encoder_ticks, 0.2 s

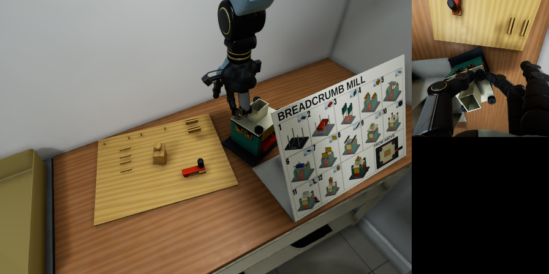R joints -4 37 -4 110 6 31 4, 690 11 159, 4 1 -100, 99 -13 4, 21, tips 0 -24 175, 30 94 177, 0 20 177, -30 98 175. Torso joints 628. Base. Camera 220 311 653, 62 -25 -74, -45 -89 -8
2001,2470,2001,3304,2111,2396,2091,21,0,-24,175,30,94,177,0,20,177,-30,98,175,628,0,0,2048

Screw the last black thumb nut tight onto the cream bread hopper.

2002,2475,2001,3304,2111,2391,2091,6,0,-16,173,30,94,177,0,8,173,-30,98,175,628,0,0,2048
